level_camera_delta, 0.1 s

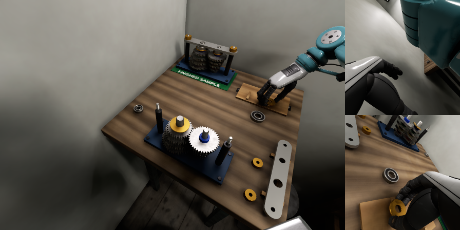R 354 410 416, 0 100 0, -99 0 -14, 31, tips 15 22 124, 24 68 125, 6 68 125. L -360 227 -131, 10 88 47, -20 48 -85, 96, tips 15 12 123, 21 -106 124, 4 -106 125. Base. Head -16 50. Camera 432, 0 76 65, 100 0 0

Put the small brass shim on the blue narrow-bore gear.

R497496498500500500485t501516497i499493498m500493498 B500500500
